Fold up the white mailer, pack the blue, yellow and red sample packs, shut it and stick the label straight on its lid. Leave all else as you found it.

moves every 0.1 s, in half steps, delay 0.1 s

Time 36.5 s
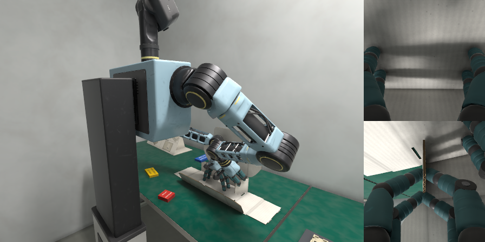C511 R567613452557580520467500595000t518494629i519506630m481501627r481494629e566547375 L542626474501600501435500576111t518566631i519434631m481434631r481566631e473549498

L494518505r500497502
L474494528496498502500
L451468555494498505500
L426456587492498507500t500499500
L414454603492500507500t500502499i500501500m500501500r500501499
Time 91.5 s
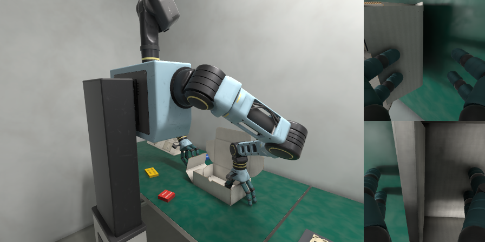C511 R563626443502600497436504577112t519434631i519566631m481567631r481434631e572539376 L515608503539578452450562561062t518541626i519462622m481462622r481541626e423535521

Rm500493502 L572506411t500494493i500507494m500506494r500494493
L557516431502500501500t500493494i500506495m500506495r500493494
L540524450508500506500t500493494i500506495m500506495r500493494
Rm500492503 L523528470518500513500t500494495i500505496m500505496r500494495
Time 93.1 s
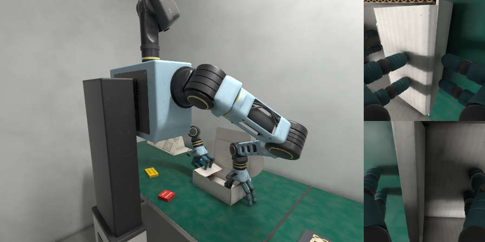C511 R563626444502600497436504577112t519434631i519566631m481567631r481434631e572539376 L529614485525592470442539571037t518526611i519473612m481473611r481527611e444542518

L500522500526500522500
L499526502531500526500
L498526503531500526500
Rm500489503 L496528505528500523500
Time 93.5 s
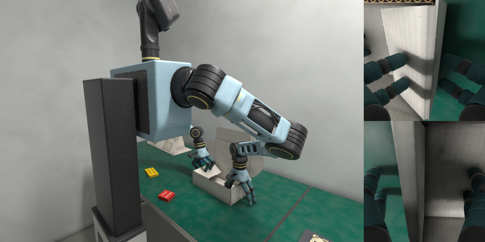C511 R563626444502600497436504577112t519434631i519566631m481567631r481434631e572539376 L529617485516597480439525575037t518526611i519473612m481473612r481527611e450543517

Ri500498502 L495530506528500523500i500501500
L493532510529500525500
L490538510526500522500
L488548513518500516500m500500499
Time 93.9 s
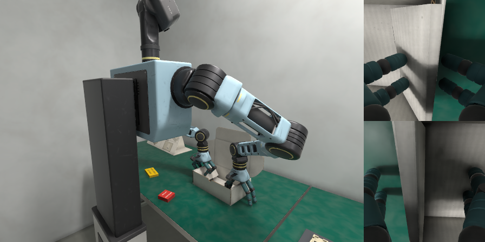C511 R563626444502600497436504577112t519434631i519566631m481566631r481434631e572539376 L528622487503600496437505577037t518526611i519473612m481472612r481527611e458544514

L486548512i500500499
Ri500497501 Lm500501499
hold
Ri500496501 L491514508502500501500t500497499i500499501r500497498
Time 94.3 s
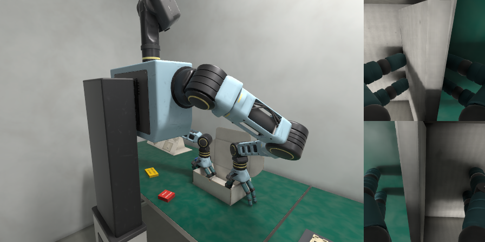C511 R564626443502600497436503577112t519434631i519567631m481566631r481434631e572539376 L527628488496600504437495577036t518526611i519474610m481474610r481527611e461546510

Rm500489504 Lt500497498i500499501m500499501
L490512510r500497498
Ri500495502 Lt500497499r500497499
Lt500495500r500496499
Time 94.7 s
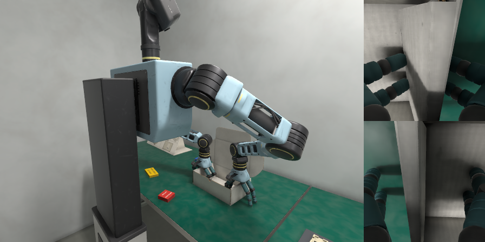C511 R563626443503600498436504577112t519434631i519567631m481567631r481434631e572539376 L527628488497600504437495578033t518523609i519474610m481474610r481524609e461546510

Rm500488504 Lt500495500r500495500
Ri500494502 Lt500495500r500495500
Lt500495500r500495500
Lt500495500r500495500
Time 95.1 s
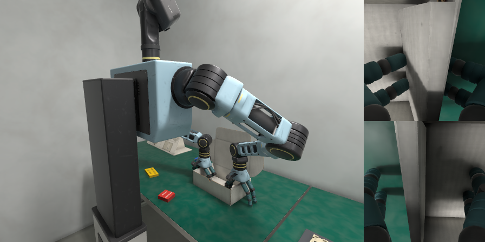C511 R563626443503600498436503577112t519434631i519567631m481566631r481434631e572539376 L527628488497600504437495578027t518517609i519474611m481474610r481519609e461546510

Ri500494502 Lt500495500r500495500
Lt500495500r500495500
Lt500495500r500495500
Rm500488505 Lt500501500r500495500
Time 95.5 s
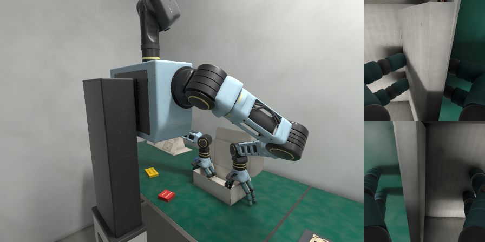C511 R563626443503600498436504577112t519434631i519567630m481566631r481434631e572539376 L527628488497600504437495578022t518512610i519473611m481473611r481513609e461546510

Ri500493503 Lt500499500m500501500r500499500
Lt500496497i500508497m500508497r500495496
Lt500491494i500515493m500515493r500489491
Rm500489504 Lt500489491i500519489m500519489r500485487
hold
